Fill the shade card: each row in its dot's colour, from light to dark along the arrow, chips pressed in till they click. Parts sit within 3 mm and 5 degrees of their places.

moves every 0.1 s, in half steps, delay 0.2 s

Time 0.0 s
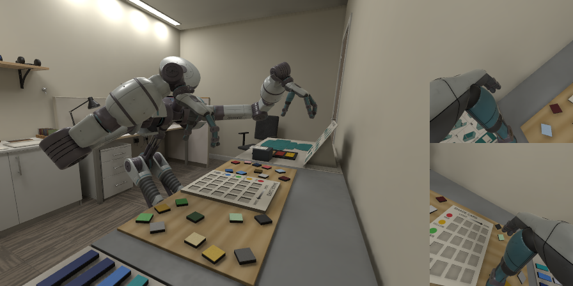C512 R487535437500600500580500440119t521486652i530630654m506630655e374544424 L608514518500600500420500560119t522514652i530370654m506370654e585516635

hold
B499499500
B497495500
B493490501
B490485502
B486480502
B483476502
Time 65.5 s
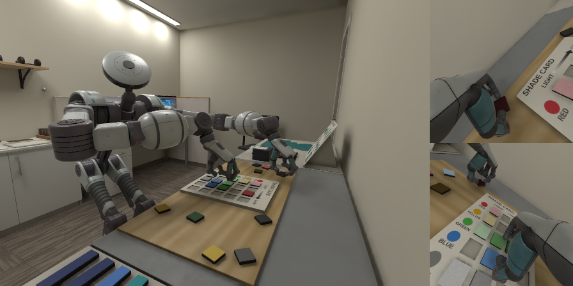C512 R507581458493600503587507451027t524526633i524592637m509554592e390533406 L578581475499600499433500574019t524470633i525415636m509445579e515535600

R432502428498516499500 L429502426501488498500e498500447
R427498428498516499500 L427500425500486500500e496496443
R427498428498516499500 L426500427500486500500e495496437
R428500426498516499500 L427498425500486500500e492498434
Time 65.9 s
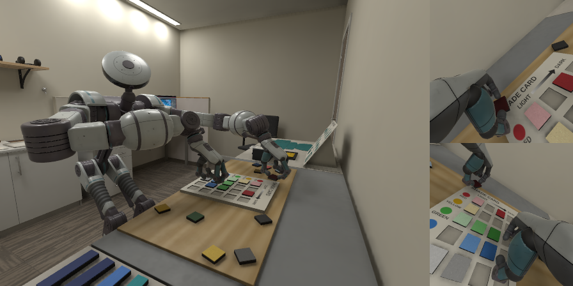C512 R495581446495600503582506443026t524526633i525590635m509554593e378532401 L565581461500600500427500568019t524470633i525415636m509445579e515534592

R428502426498516499500 L428500426500486500500e490498430
R429500426497516498500 L430500424502488501500e487498428
R428498426497516498500 L428500426502488501500e483500425
R428500426498516499500 L427500428500486500500e481498422
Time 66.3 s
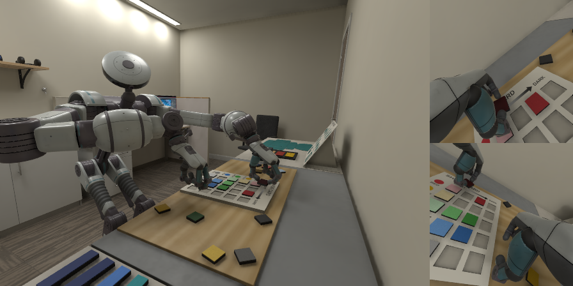C512 R480581430497600503574504433026t524526633i525590635m509554593e360532395 L550581446500600500420500560019t524470633i525415636m509445579e513534579

R430500427498516499500 L429500429501486498500e477496424
R433504434498516499500 L434502432501486498500e476496423
R444512446498514499500 L447506442500488500500e477500436
R459522460497512501500 L460512458500490500500
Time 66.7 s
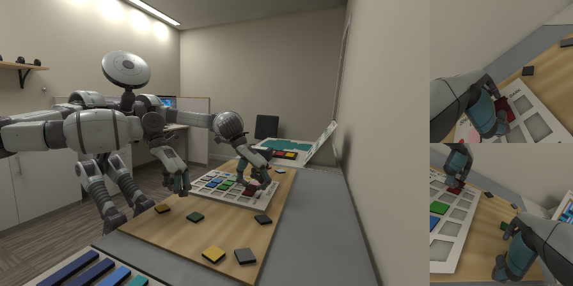C512 R465580415499600501566501425026t524526633i525590635m509554593e341531393 L535581431500600500415500552019t524470633i525415636m509445579e510533563

R479524477497508501500 L479516477
R493520493 L493518493500498500500
R500510500 L500512500
hold
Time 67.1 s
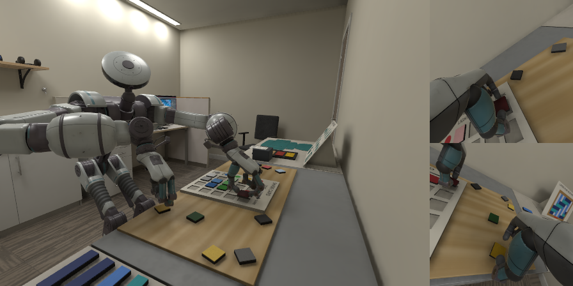C512 R458585407500600500560500420026t524526633i525590635m509554593e331532393 L528584423500600500411500547019t524470633i525415636m509445579e505535552

hold
L500500500
R500502500 L500502500
R500508500 L500508500
R501516498500498500500 L499514502
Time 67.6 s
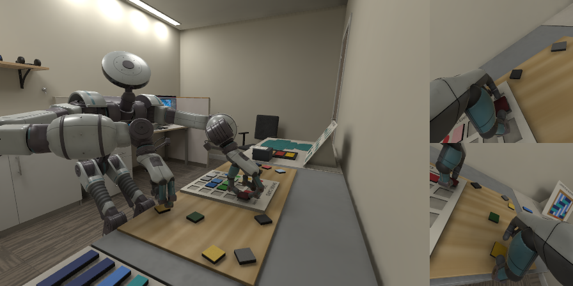C512 R458585407500600500560500420026t524526633i525590635m509554593e331532393 L528585423500600500412500547019t524470633i525415636m509445579e505535552

R501520498 L499514502
R500518500 L500510500
R499512502 L500508500
R500508500 L500508500
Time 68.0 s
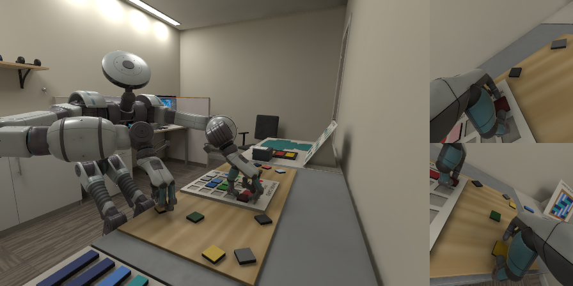C512 R458589407500600500561500421026t524526633i525590635m509554593e331534393 L528587423500600500412500547019t524470633i525415636m509445579e505537552

L499506502
hold
hold
Rt500502500i500498500 L500504500t500497499i501506498
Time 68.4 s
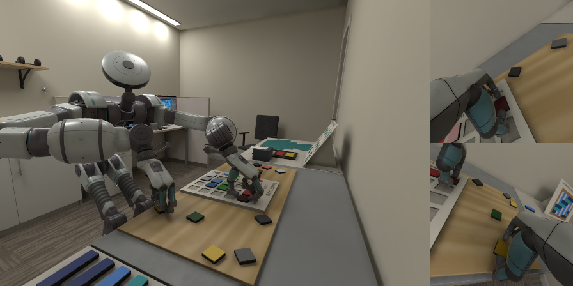C512 R458590407500600500561500421026t524526633i525590635m509554593e331534393 L528588424500600500412500547019t524469633i525415636m509445579e505537553

Rt500505500i501495500 L500502500t500499500i500502500
Rt500508500i501492500 Lt500501500i500499500
Rt500509500i501495500 L500498500
Rt500499500i500499500 L500486500501500503500t500501500i500498500
Rt500499499i500498499m500500499 L496472502503500507500t500502500
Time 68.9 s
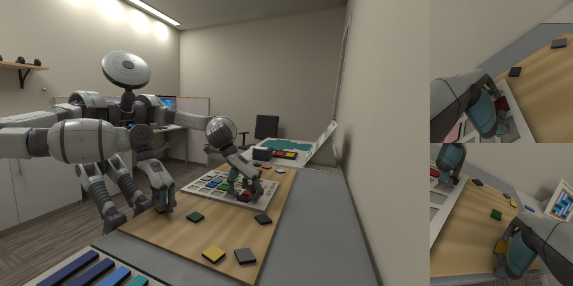C512 R458590407500600500561500421019t524530634i525585636m509554593e331534393 L528588424500600500412500547020t524470633i525415635m509445579e505537553

Rt501501498i501496498m500500496 L482476517506500509500t500504500i499496500m500501505e505480508
Ri501496498 L469490530507500512500i499496500m500500507
Rt500503499m500500496 L474514526m500500507
Rt500505499i501494499m500500496 L488534511m500500507
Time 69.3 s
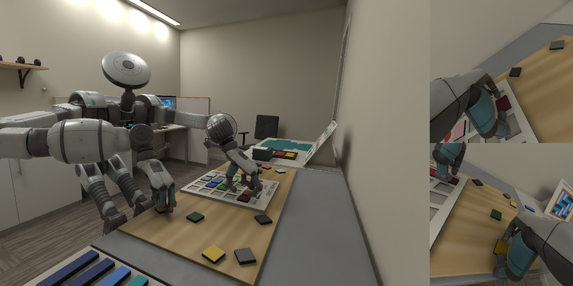C512 R458590407500600500561500421019t525530633i526585635m509554590e331534393 L524584427494600503412493546025t524474633i525411636m509445583e506534554

R500502500m500500496 L499542502m500501506
Rt500505498m500500496 L501538498m500500505
Ri500494498m500500496 L498536499
L497526501i499497504m500500501
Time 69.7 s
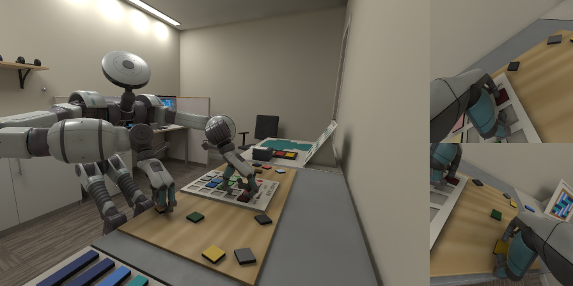C512 R458590408500600500561500421019t524530634i526584636m509554585e331534393 L523587428494600502412494546025t524474633i525412632m509446591e506537556

Rm500500496 L497496501i499496505e500488496
L501466503i499496505e502472497
L509460520i499496504e509474513
R499500497m500502499 L519468541502498501500i500500499e515484536
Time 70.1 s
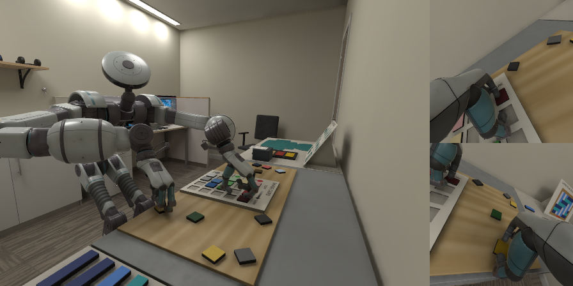C512 R458590407500600500561500421019t524530634i525584636m509554580e330534393 L522585428493600503412493546027t524474633i524408636m509446592e507535556

R500488500 L531490567500498500500i500502498e522496562
R504472500 L540498582498496499500e525500580
R518462509500496500500 L544500594e525504592
R535462520500490500500 L545500597500496500500e521502594
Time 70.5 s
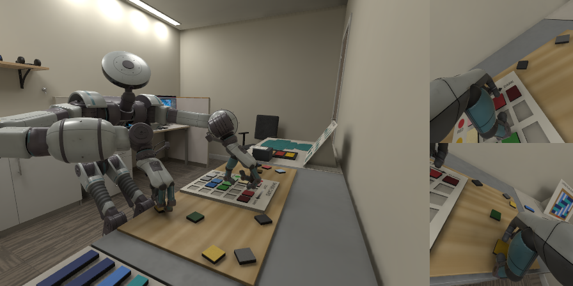C512 R458587407500600500561500421020t524530634i525584636m509556579e331533393 L528581441494600503411493545026t524474633i525409635m509446592e511533568

R558472532500486500500 L547500598501496498500e516502593
R575480538500484500500 L547502598499498497500e513500596
R585490545500484500500 L548502599499498497500e509500598
R589496547500484500500 L548500599e505498593
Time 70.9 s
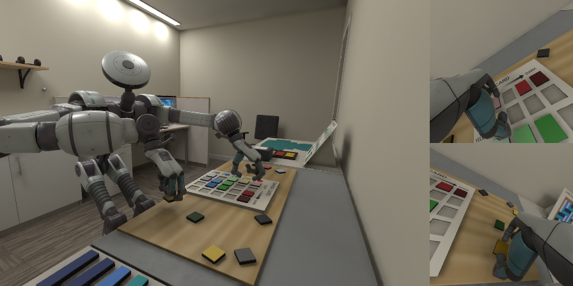C512 R469581413500600500568500427020t524530634i525584636m509556579e341532393 L538581461496600502410495543026t524474633i525409635m509446592e515534588

R589500550500484500500 L547500598500496500500e500498593
R590500548500484500500 L545500597498496499500e496498595
R590500548501484498500 L545500597499496497500e493498593
R590500548499484497500 L545500600499496497500e490498591
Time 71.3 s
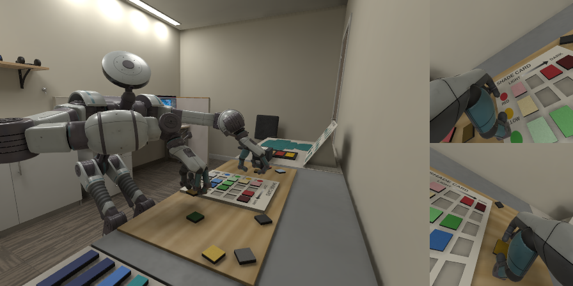C512 R485580422499600500575501434020t524530634i525584636m509556579e356532395 L547581479497600501409497541026t524474633i525409635m509446592e515534603

R589500547499484497500 L545500597e487496584
R589500547498484499500 L542502591500496500500e485496580
R587500546501486498500 L534510574499496497500
R583502545501486498500 L525520554
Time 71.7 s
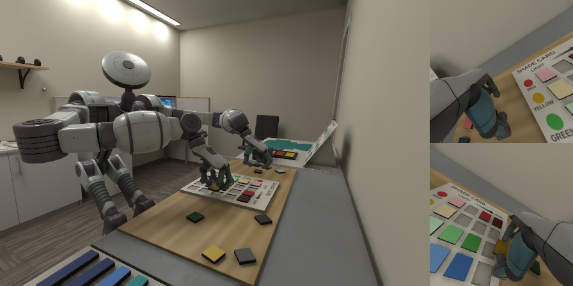C512 R507580433499600500583501444020t524530634i525584636m509556579e378533401 L557581502499600500408499538026t524474633i525409635m509446592e512533627

R567508536499486497500 L514524530
R549514527499486497500 L507520512
R526518512 L501512503
R510518504
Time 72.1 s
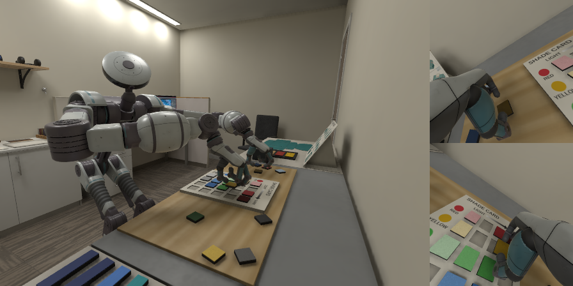C512 R520581441499600500588501452020t524530634i525584636m509556579e390533406 L561585510500600500407500538026t524474633i525409635m509446592e510534633

L498500499
hold
hold
hold
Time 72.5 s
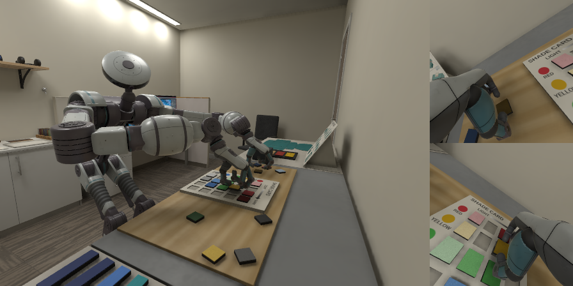C512 R523584442500600500589500454020t524530634i525584636m509556579e392535407 L561586509500600500407500538026t524474633i525409635m509446592e510535633

R501508498e498496499 L502508501
R499516497 L502514501
R499516497 L500518500
R500512500 L500518500
R500508500 L500514500
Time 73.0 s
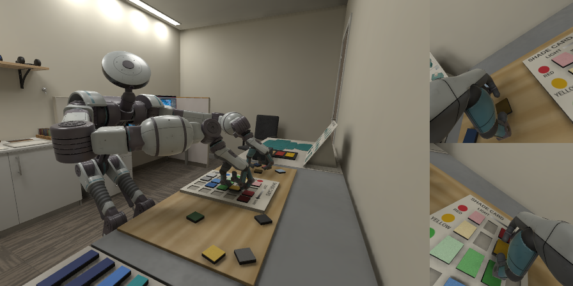C512 R523586441500600500589500454020t524530634i525584636m509556579e392535407 L561588510500600500407500537026t524474633i525409635m509446592e510536633

R500508500 L500508500
L500504500
hold
hold
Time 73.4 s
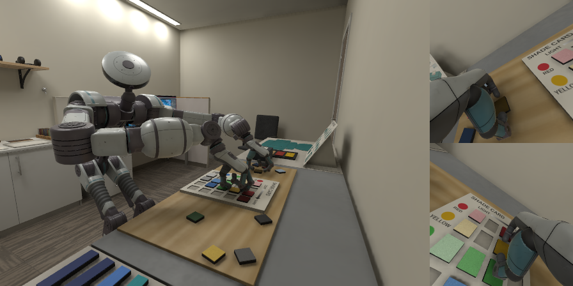C512 R523587441501600500589499454020t524530634i525584636m509556579e392536407 L561590510500600500407500538026t524474633i525409635m509446592e510537633

hold
Rt500503499i501497499 Lt500496500i501504500
R500504500t500501500i500499500 Lt500493500i501507500
R500502500t500499500i500501500 Lt500490500i501505500
R500498500 Li501505500
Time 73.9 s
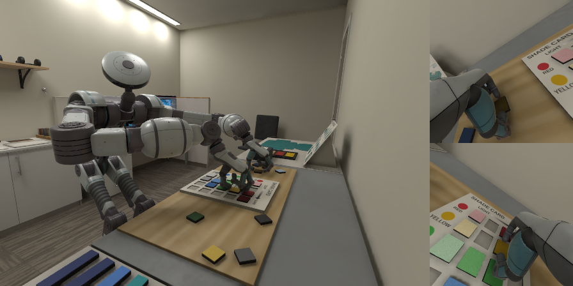C512 R523587441501600500589499454020t525530634i525585636m509556579e392536407 L561590510500600500407500538023t524472633i525412635m509446592e510537633

R501486498501500503500t500498500i500502500 Lt500503499i500502499
R497474501503500507500t500498500i500503500m500500501 Lt500501498i500504498m500500498
R475476506505500510500t500495500i499505500m500499506 Lt501498498i501506498m500501496
R453492510506500513500t500497500m500500507 Li501504499
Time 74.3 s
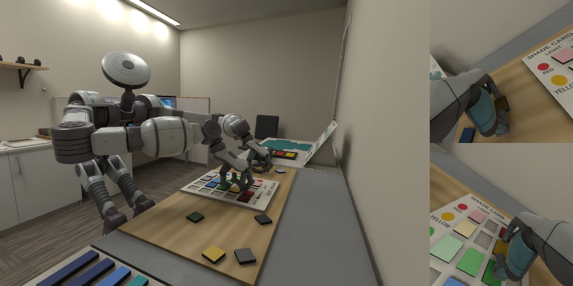C512 R522584441498600501589502454023t524528634i525587636m509556579e392534407 L561590510500600500407500537019t524471633i525416635m509446592e510537633

R461516506m500500507 Lt501495499i501506499m500500496
R485534502502498504500m500500507 Lt500495498m500500496
R499542502m500499506 Lt500494498m500500496
R502536501m500499504 Lm500500496
